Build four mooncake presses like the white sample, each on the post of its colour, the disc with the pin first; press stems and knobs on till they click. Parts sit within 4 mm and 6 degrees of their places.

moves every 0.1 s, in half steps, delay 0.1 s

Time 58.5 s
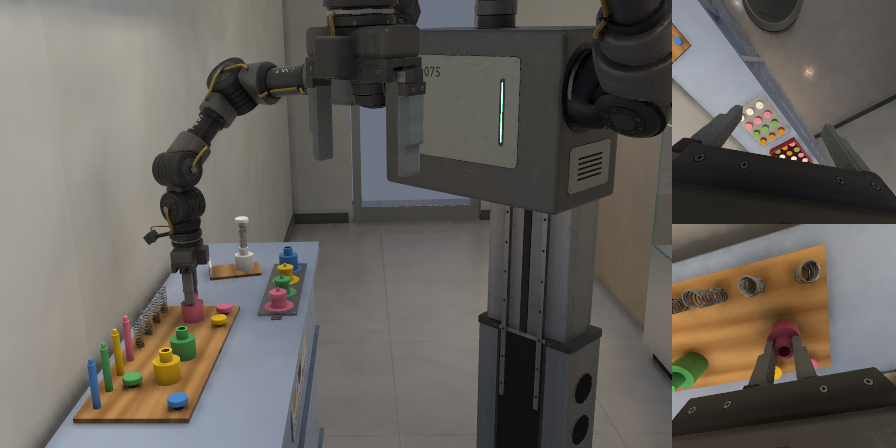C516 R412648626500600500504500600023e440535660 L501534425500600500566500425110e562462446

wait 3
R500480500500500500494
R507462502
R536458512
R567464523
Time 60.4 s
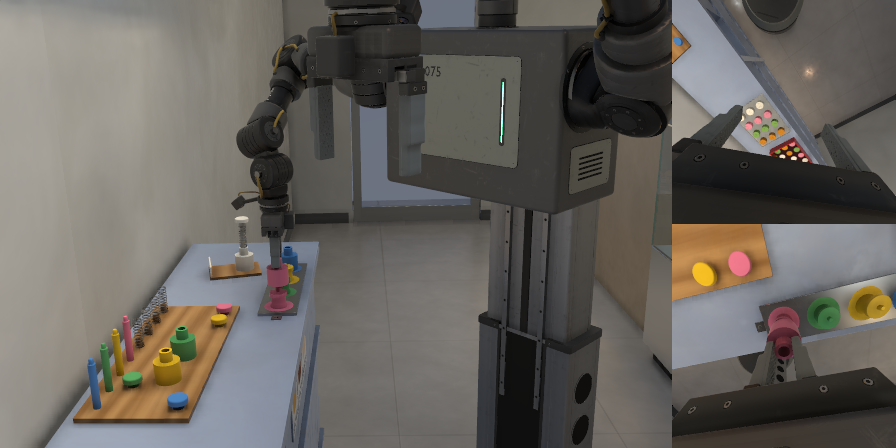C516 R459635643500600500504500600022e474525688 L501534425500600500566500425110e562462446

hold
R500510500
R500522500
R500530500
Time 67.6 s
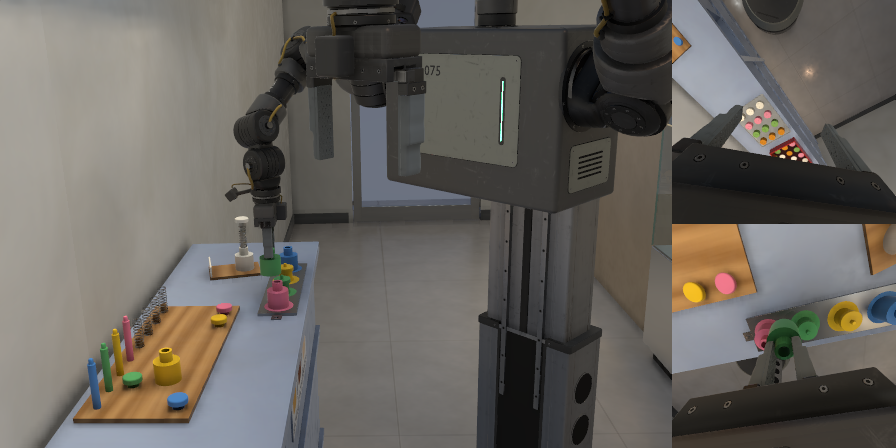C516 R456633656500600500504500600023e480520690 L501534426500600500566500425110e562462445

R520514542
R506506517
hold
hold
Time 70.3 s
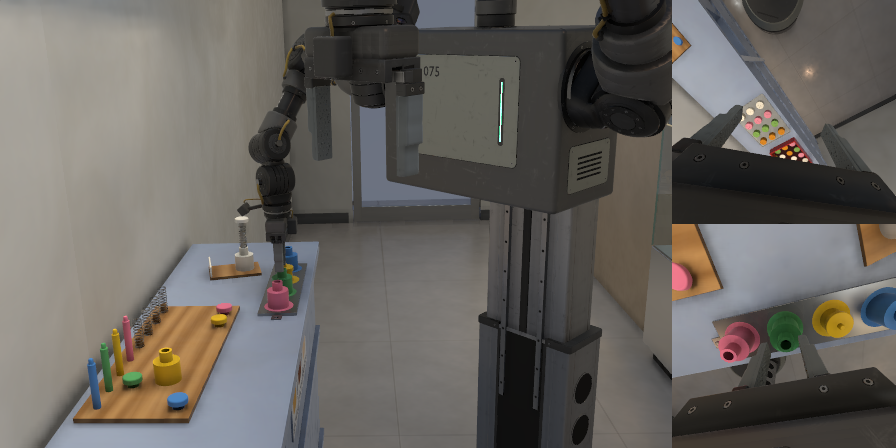C516 R459643663500600500504500600040e483523691 L501534425500600500566500425110e562462446

R453484388e419524462
R444496378e393532449
R444504376
R446504377
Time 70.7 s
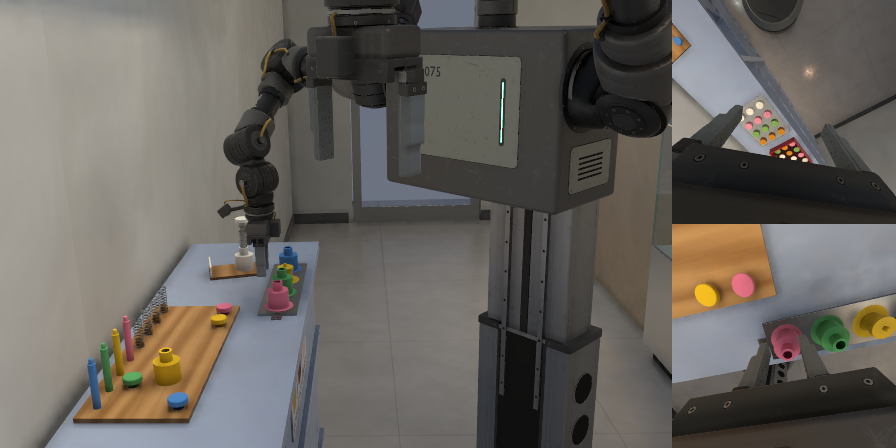C516 R449640640500600500504500600040e468527684 L501534425500600500566500425110e562462446

R450502376
R450502376
R448502377
R446502379e416514390
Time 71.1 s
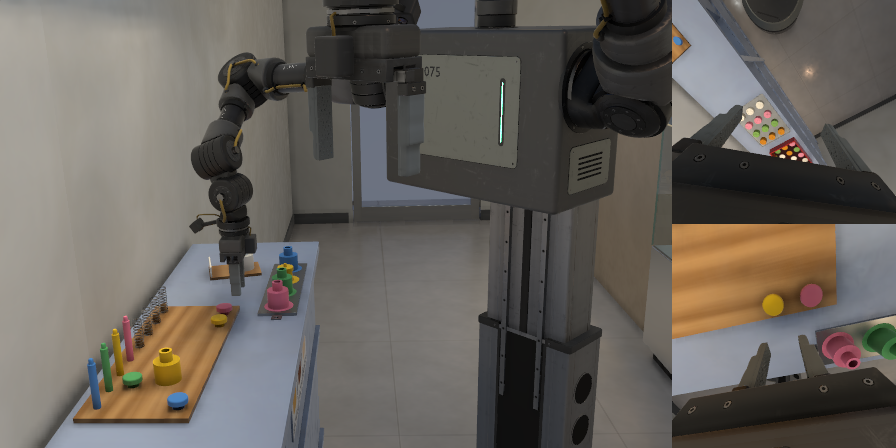C516 R438640615500600500504500600040e445533666 L501534425500600500566500425110e562462446

R446502379
R446502377
R450504376
R448502377
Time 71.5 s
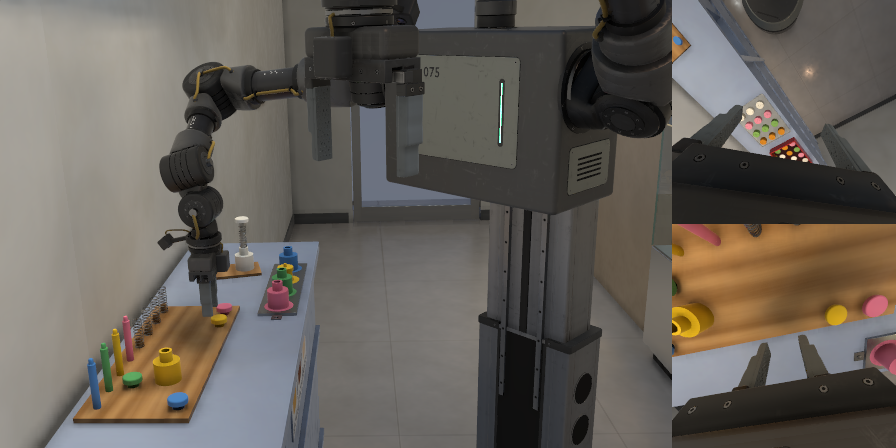C516 R427641590500600500504500600040e430536643 L501534425500600500566500425110e562462446

R448502377
R449502381
R457502397e483506395
R466502420e490500416
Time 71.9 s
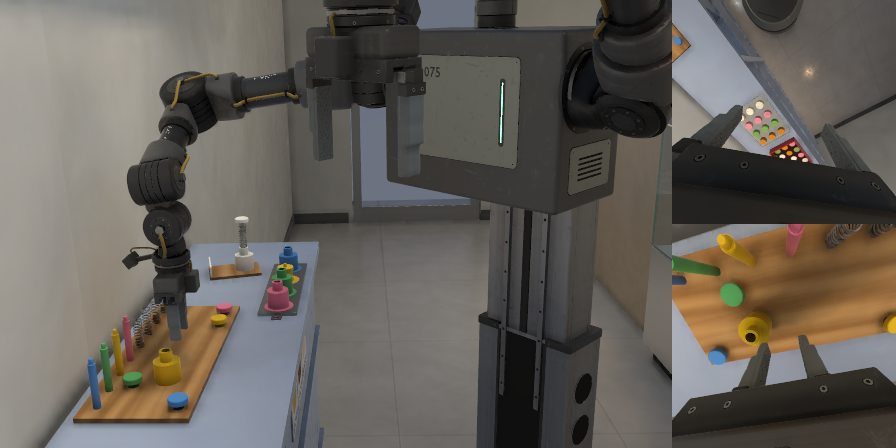C516 R416642565501600500504500600040e422539618 L501534425500600500566500425110e562462446

R481500455
hold
hold
hold
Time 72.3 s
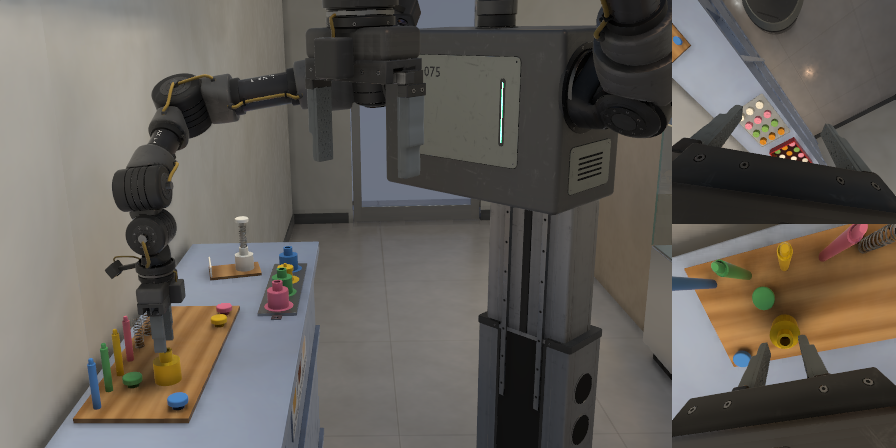C516 R413642556500600500504500600040e421539606 L501534425500600500566500425110e562462446

hold
hold
R500516500
R500528500
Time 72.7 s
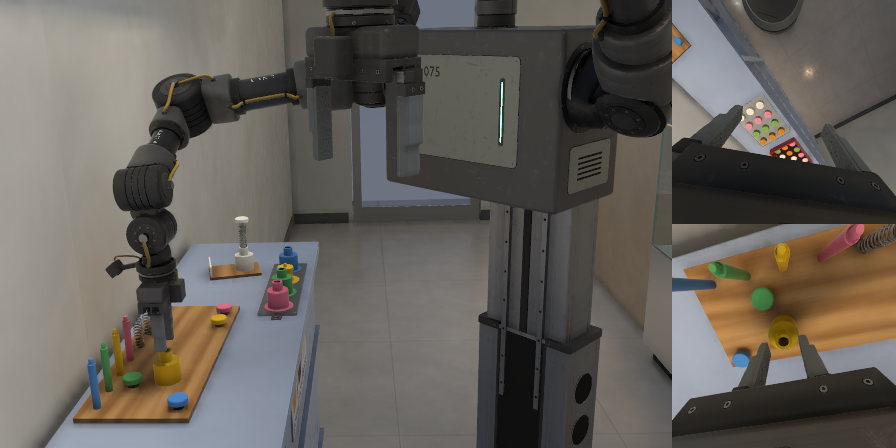C516 R413642557500600500504500600040e421539607 L501534425500600500566500425110e562462446

R500526502
R500514502
R500512500
R500514500
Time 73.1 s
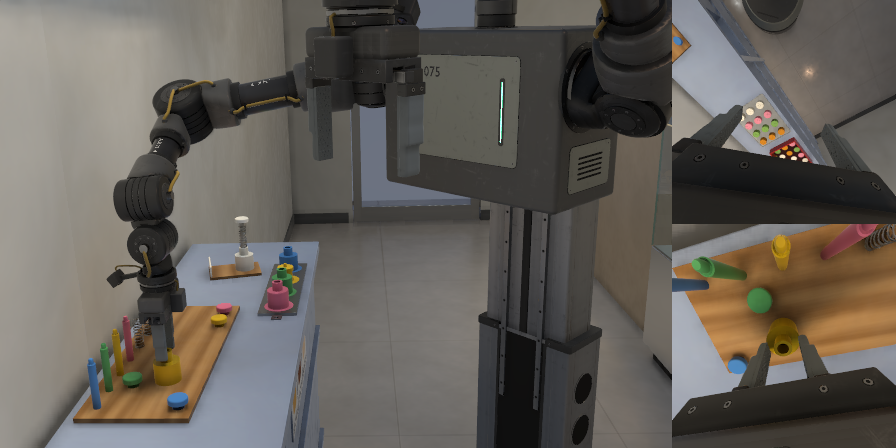C516 R413647557500600500504500600040e421541606 L501534425500600500566500425110e562462446

R502510500
hold
hold
R500500500500500500480
hold
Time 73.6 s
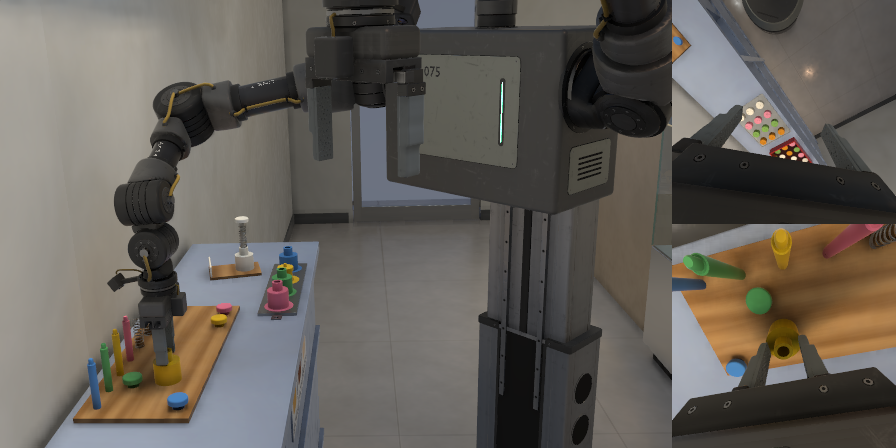C516 R413648557500600500504500600040e421543605 L501534425500600500566500425110e562462446

hold
hold
hold
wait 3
R500480500500500500494
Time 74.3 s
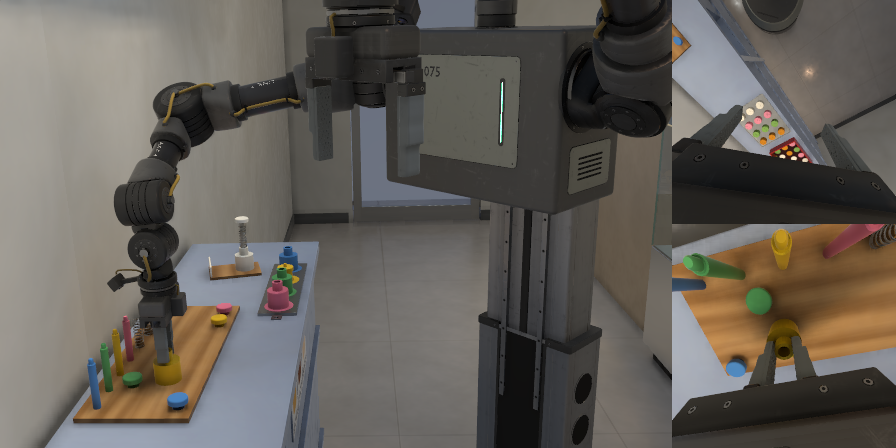C516 R413648557500600500504500600023e421543605 L501534425500600500566500425110e562462446

R504462507
R517456545
R532462591
R543474621
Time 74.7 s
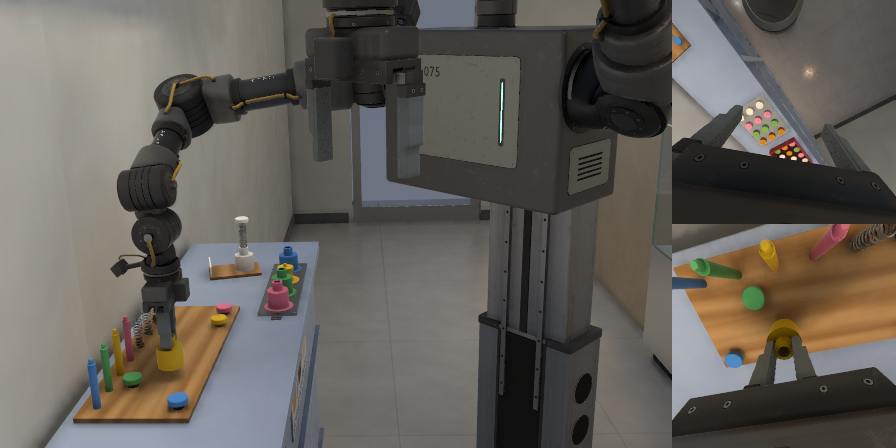C516 R415642562500600500504500600022e421539610 L501534425500600500566500425110e562462446

R548482630
R550488632e540484624
R550488632e551480628
R549488628
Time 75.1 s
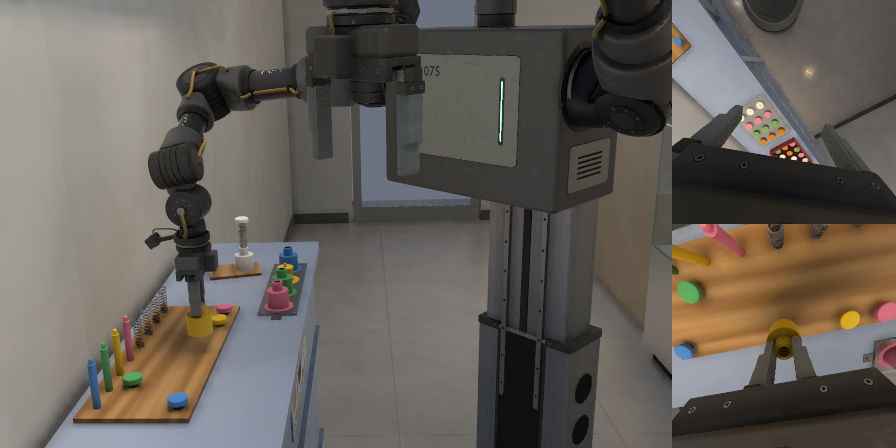C516 R425638590500600500504500600022e427535637 L501534426500600500566500425110e562462446

R550488630
R550488632
R548488632
R548488632
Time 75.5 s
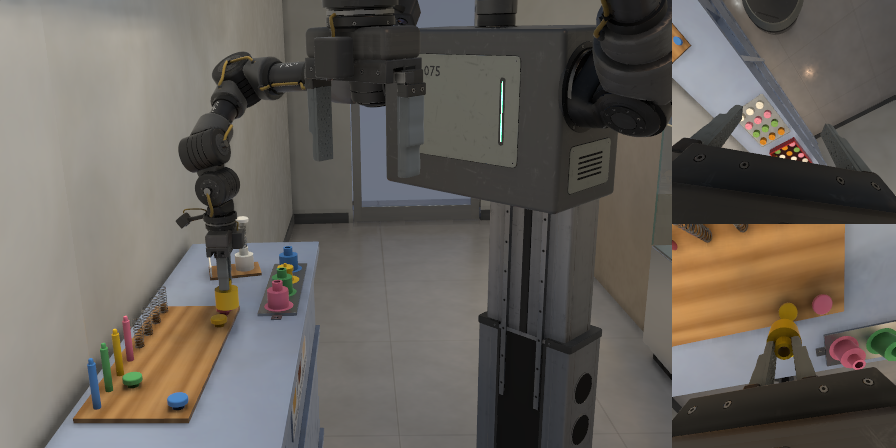C516 R435635617500600500504500600022e443532663 L501534425500600500566500425110e562462445

R548486630e624484598
R549486628e630484588
R549488628e633482573
R550490630e627476558
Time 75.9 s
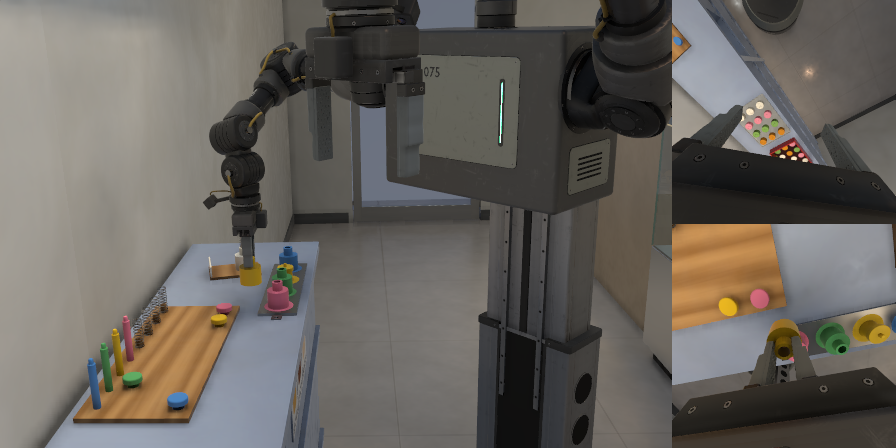C516 R445633644500600500504500600022e468528684 L501534425500600500566500425110e562462446

R548494632e622474545
R548498632e608476532
R546506625e591478521
R540514608e567488513
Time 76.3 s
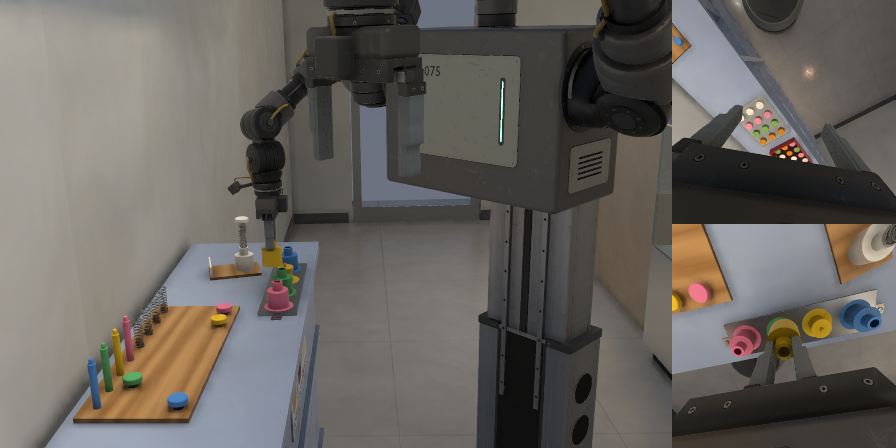C516 R455632671500600500504500600022e493523694 L501534425500600500566500425110e562462445

R530520583e545498508
R515514546
hold
R500500500
